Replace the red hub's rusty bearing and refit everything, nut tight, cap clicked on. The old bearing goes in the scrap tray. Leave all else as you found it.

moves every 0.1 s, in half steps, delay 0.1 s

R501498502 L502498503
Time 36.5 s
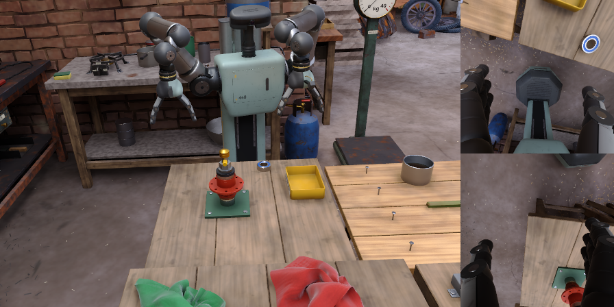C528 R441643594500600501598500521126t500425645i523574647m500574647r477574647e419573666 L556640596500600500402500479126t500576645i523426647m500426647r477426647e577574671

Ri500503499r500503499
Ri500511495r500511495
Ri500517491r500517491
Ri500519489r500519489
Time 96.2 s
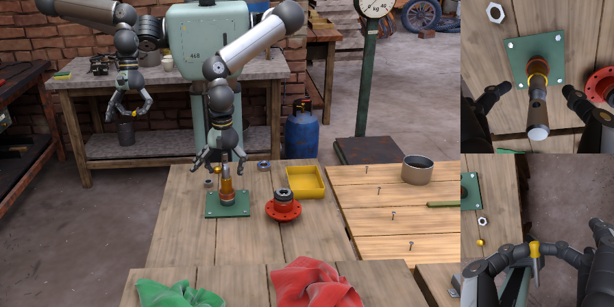C528 R415624557500596472400500499008t500483629i523578645m500508630r477578645e350539607 L489655519500600500598500479073t500546645i523397629m500455646r477403634e540554566

Lr500496496
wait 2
L503508501t500497500m500504500r500495495
L503516501t500495500m500505500
L501522502m500505500
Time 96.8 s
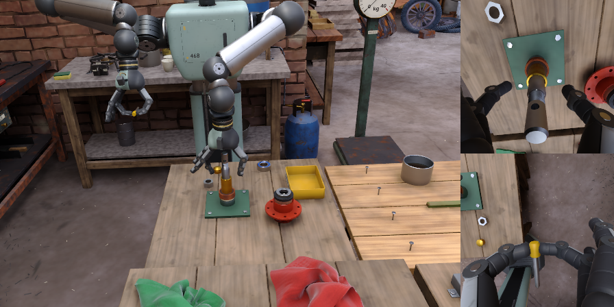C528 R415624557500596472400500499008t500483629i523578645m500509630r477578645e350539607 L489657519500600500598500479070t500545645i523397629m500457646r477403634e540555566

L501522502t500495500m500505500
L502520503t500495500m500505500
L502514503t500495500m500505500
Lt500495500m500505500
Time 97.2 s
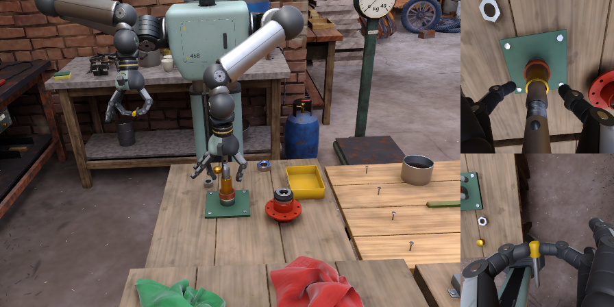C528 R415624557500596472400500499008t500483629i523578645m500509630r477578645e350539607 L489661519500600500598500479059t500539645i523397629m500463646r477402634e540558565

Lt500495500m500505500
Lt500495500m500505500
Lt500495500m500505500
Lt500495500m500505500
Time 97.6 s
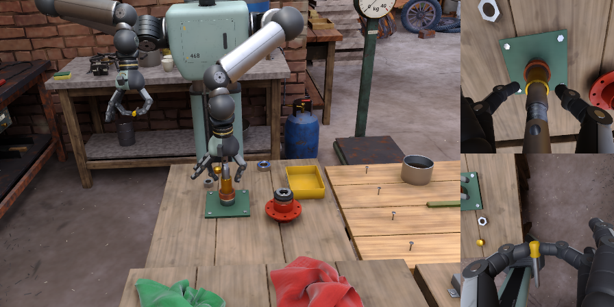C528 R415624557500596472400500499008t500483629i523578645m500509630r477578645e350539607 L489662519500600500598500479049t500534645i523397629m500468646r477402634e539558565

Lt500495500m500505500
Lt500495500m500505500
Lt500495500m500505500
Lt500495500m500505500
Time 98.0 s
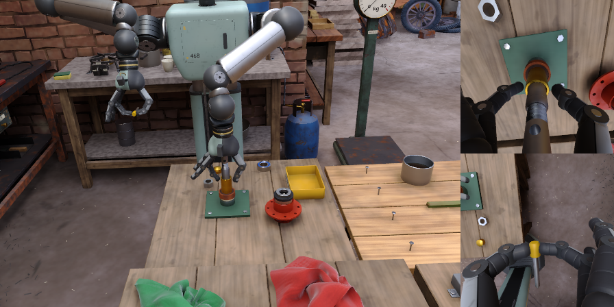C528 R415624557500596472400500499008t500483629i523578645m500509630r477578645e350539607 L489662519500600500598500479038t500529645i523397629m500474646r477402634e539558565

Lt500495500m500505500
Lt500495500m500505500
Lt500495500m500499500
Lt500496499i500501501m500507498r500496496
Lt500492497i500506505m500515495r500499499
Lt500488496m500522492r500502502
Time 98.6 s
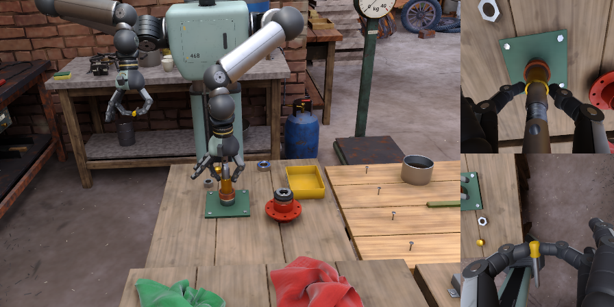C528 R415624557500596472400500499008t500483629i523578645m500509630r477578645e350539607 L489662519500600500598500479031t500524645i523398629m500476647r477402634e540558565

Li500506505m500520493r500504503
Rt500510494m500486492 L504496502t500487496i500506505m500520493r500505503
L504480502i500506505r500505503
L503458501i500507505r500506504
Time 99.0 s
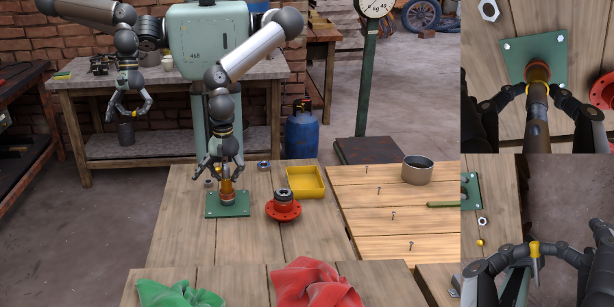C528 R415624557500596472400500499008t500483629i523578645m500509630r477578645e350539607 L489662519500600500598500479028t500524645i523404635m500478646r477407637e540558565

L501428502i500507504r500507504
L501408502e498446515
L504388502i500505503r500505503e495434522
L504376502i500507504r500505503
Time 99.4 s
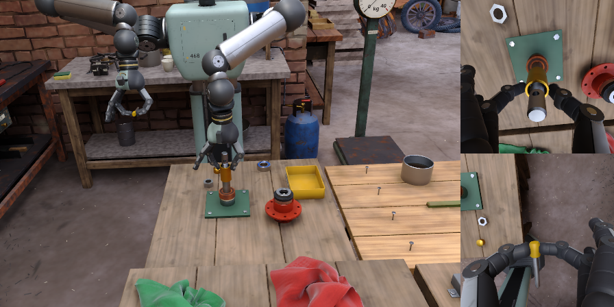C528 R415624557500596472400500499008t500483629i523578645m500509630r477578645e350539607 L489648519500600500598500479028t500523645i523412640m500478646r477415642e541550567

L504380502
L503398505e486442526
L511434517e497450525
L521468529e519468519
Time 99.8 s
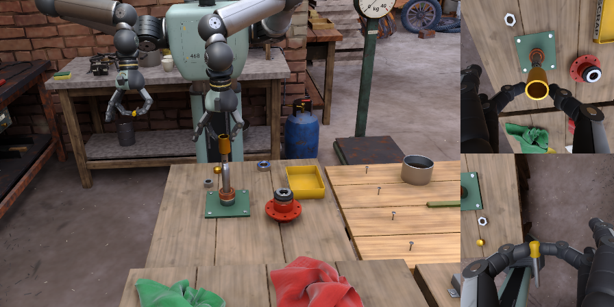C528 R415624557500596472400500499008t500483629i523578645m500509630r477578645e350539607 L489624519500600500598500479028t500523645i523419644m500478646r477419644e540536573

L530512540e540496507
L536548548e554516499
L539580554
L540598555
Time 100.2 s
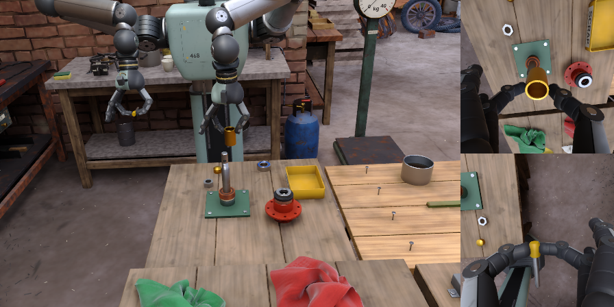C528 R415624557500596472400500499008t500483629i523578645m500509630r477578645e350539607 L494626527500600500598500479028t500523645i523419644m500478646r477419644e549534576

L538612556
L537614555
L536616553
L533612548
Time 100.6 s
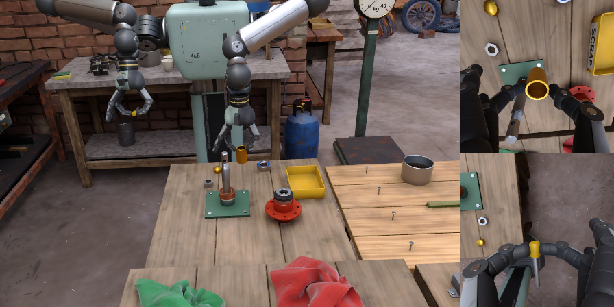C528 R415624557500596472400500499008t500483629i523578645m500509630r477578645e350539607 L502649538500600500598500479028t500523645i523419644m500478646r477419644e560545573

L526596538
L519576526
L510554515
L505534508
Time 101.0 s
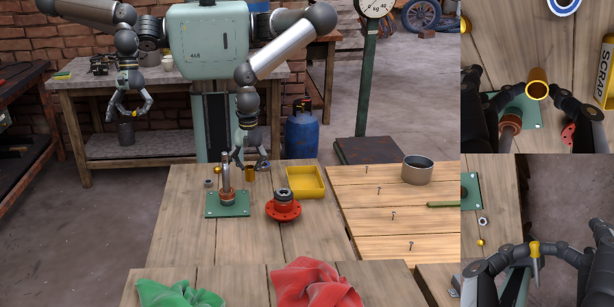C528 R415624557500596472400500499008t500483629i523578645m500509630r477578645e350539607 L508671546500600500598500479028t500523645i523419644m500478646r477419644e565559570

L500516504
hold
hold
R501498502
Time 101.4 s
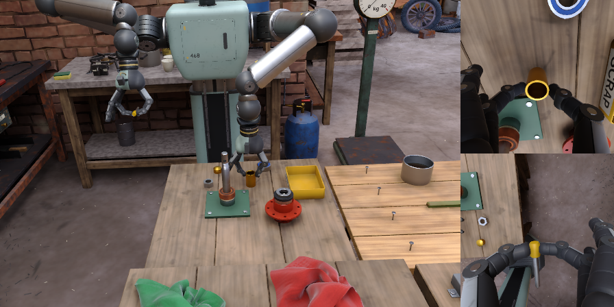C528 R415624557500596472400500499008t500483629i523578645m500509630r477578645e350539607 L508675547500600500598500479028t500523645i523419644m500478646r477419644e565562570

L501500502t500491497i500501500m500515495
Lt500497499m500505499
L501498502t500501500i500499500m500499500
Li500499500
Lt500501500m500499500
Lt500501500
L501498502t500503500m500497500
L501496502t500507500i500493496m500493500r500493496
L500492500t500510500i500488493m500490500r500488492
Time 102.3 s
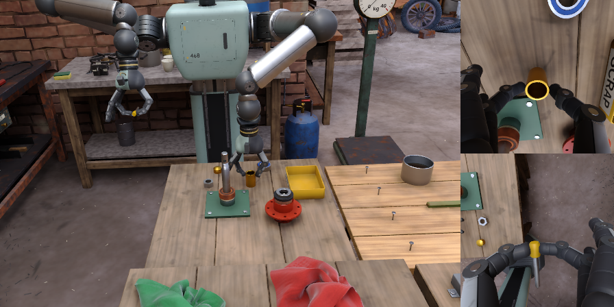C528 R415624557500596472400500499008t500483629i523578645m500509630r477578645e350539607 L508675547500600500598500479033t500526645i523419644m500475647r477419644e565562570

L492486488498500501500t500512500i500484489m500489500r500484489e489490498
L482482476494500502500t500512500i500486490m500489500r500485489e483486496
L475484468483500504500t500512500m500489500e489492498
L475488468473500506500t500511500i500493494m500490500r500493495e496494500
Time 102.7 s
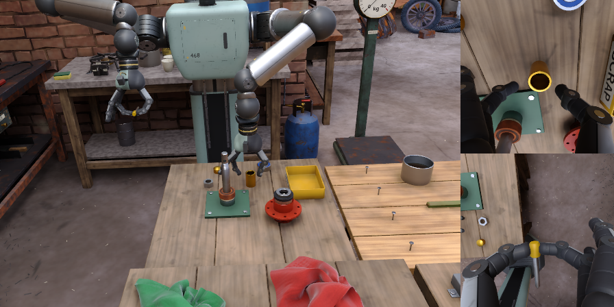C528 R415624557500596472400500499008t500483629i523578645m500509630r477578645e350539607 L506673544499600498598500479055t500537645i523405636m500464647r477405635e564560569

L475490468465500508500r500496497e504496502
L475492468460500509500i500497497
L476494470459500510500t500502500i500496496
L475494468457500511500
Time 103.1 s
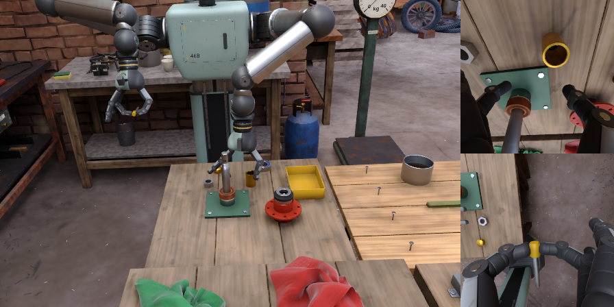C528 R415624557500596472400500499008t500483629i523578645m500509630r477578645e350539607 L501671536495597475598500479074t500547645i523401632m500455647r477397629e564559570

L475496468459500510500i500497498
L475498468460500509500
L475496468465500508500i500497497e495534492
L476496470471500507500e501542494
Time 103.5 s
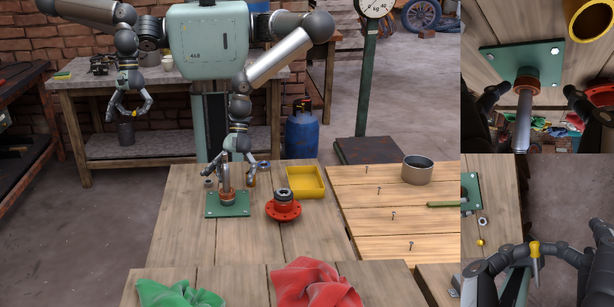C528 R415624557500596472400500499008t500483629i523578645m500509630r477578645e350539607 L495670528488584447598500479075t500547645i523399631m500454647r477398630e563563569

L478496469481500503500e498536497
L481498474489500502500e490520495
L489496486
L498498497
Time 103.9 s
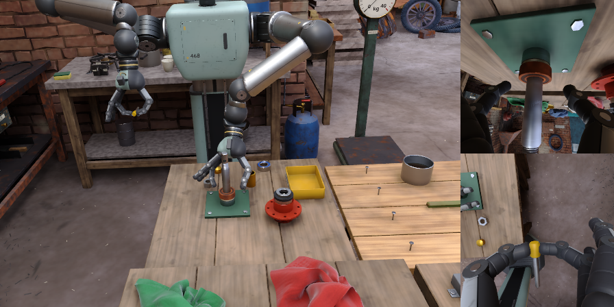C528 R415624557500596472400500499008t500483629i523578645m500509630r477578645e350539607 L490669521486575435598500479075t500547645i523397629m500454647r477398630e562570567

L501498502
Rt500511493m500487493
L501500502t500499500m500502500
L500508500t500496500m500505500
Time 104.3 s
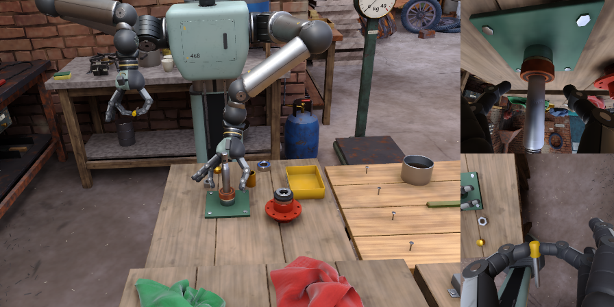C528 R415624557500596472400500499008t500484629i523578645m500509630r477578645e350539607 L489669520486574435598500479075t500547645i523397629m500454647r477398630e562570567

L500516500
L501520502m500505500
L503522501t500496500m500505500
L502518499t500496500m500505500
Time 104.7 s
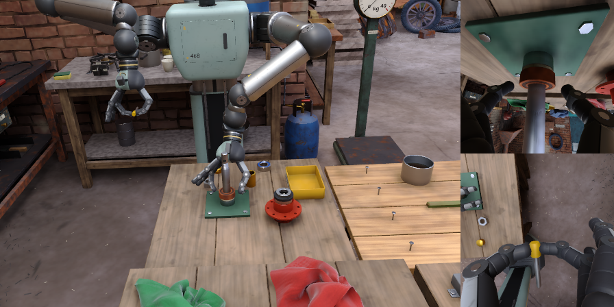C528 R415624557500596472400500499008t500484628i523578645m500509631r477578645e350539607 L489673520486575435598500479067t500544645i523397629m500459647r477398630e561572567

L501512502t500496500m500505500
Rt500509494m500485491 L500506504t500495500m500505500
L501502502t500495500m500505500
Lt500495500m500505500
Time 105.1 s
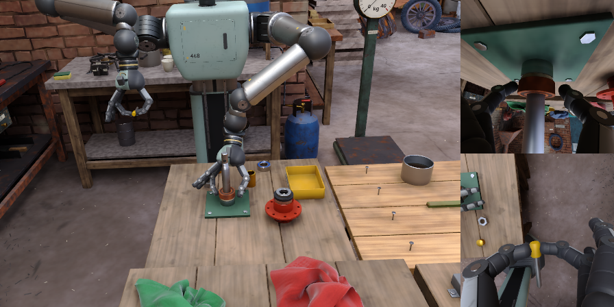C528 R415624557500596472400500499008t500484628i523578645m500509631r477578645e350539607 L489676520486574435598500479057t500540645i523397629m500465647r477398630e561574567

L501498502t500495500m500505500
Lt500495500m500501500
Lt500495500
Lt500495500
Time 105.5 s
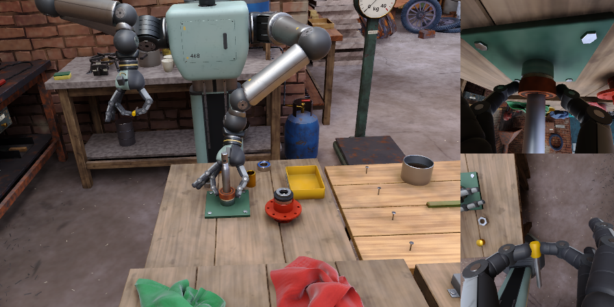C528 R415624557500596472400500499008t500484628i523578645m500509631r477578645e350539607 L489676520486575435598500479050t500535645i523397629m500468647r477398630e561574567

Lt500499499m500502499
Lt500496499i500502502m500509498
Lt500493498i500506505m500515497r500504503
Lt500490498m500517496r500507506
Li500506505r500509507
L502488503t500490498i500506505r500506505
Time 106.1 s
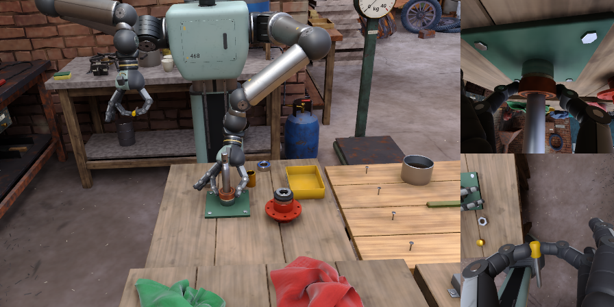C528 R415624557500596472400500499008t500484628i523578645m500509631r477578645e350539607 L489676520486575435598500479046t500533645i523402633m500469646r477404635e561574567

L501472502i500506505r500505504
L501452502i500507505r500505503e505470504
L502438503i500507504r500503502e506458506
Rt500509496m500485490 L501440502502500499500e504458507
